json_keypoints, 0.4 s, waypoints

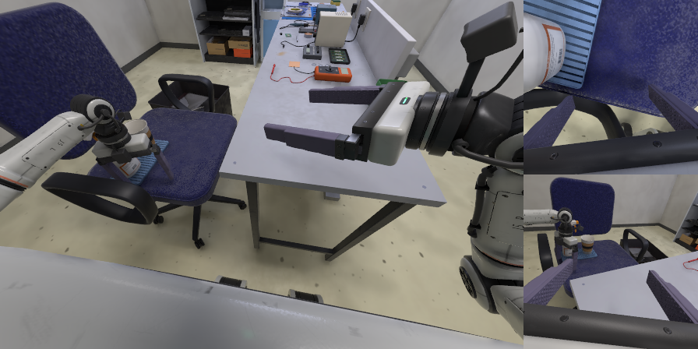R 426 -3 912, 48 82 -32, 86 -50 1, 128. L 426 453 599, -7 -4 -100, 42 -91 1, 128. Camera 143 12 1094, 59 10 -80, 16 -99 0
{"right": {"points": [368.8, -100.9, 950.4, 362.3, 34.3, 910.8, 490.2, -40.2, 912.4]}, "left": {"points": [434.1, 457.4, 718.5, 457.3, 385.6, 599.5, 395.2, 519.9, 598.3]}}

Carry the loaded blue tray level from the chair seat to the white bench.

{"right": {"points": [368.7, -100.9, 950.3, 362.3, 34.2, 910.7, 490.2, -40.2, 912.4]}, "left": {"points": [437.2, 461.6, 695.1, 460.6, 390.0, 576.0, 398.5, 524.3, 574.9]}}
